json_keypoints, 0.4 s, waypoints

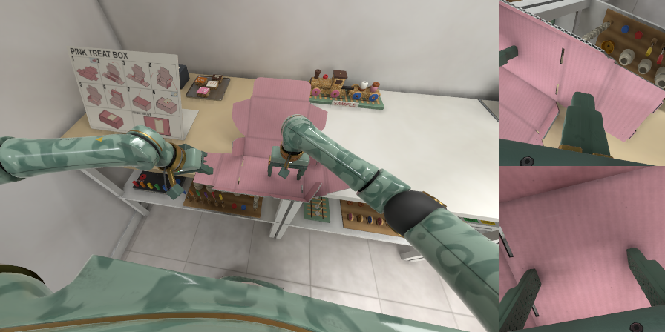R 497 -52 795, 0 0 -100, -3 100 0, 90. L 421 184 874, 36 -40 -84, -2 90 -43, 0. Base. Head 10 55. Camera 146 12 1331, 56 10 -82, 17 -99 0
{"right": {"points": [497.6, -51.7, 914.8, 499.0, -106.5, 794.8, 495.6, 3.0, 794.8]}, "left": {"points": [377.1, 232.2, 974.8, 420.4, 193.5, 869.3, 420.9, 175.5, 878.0]}, "base": [0.0, 0.0, 0.000], "head": [0.169, 0.967]}

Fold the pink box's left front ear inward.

{"right": {"points": [497.8, -51.8, 904.4, 498.6, -107.6, 784.8, 495.3, 2.1, 784.0]}, "left": {"points": [318.5, 214.2, 929.8, 361.5, 177.0, 823.7, 362.0, 158.8, 832.2]}, "base": [0.1, 0.1, 0.000]}
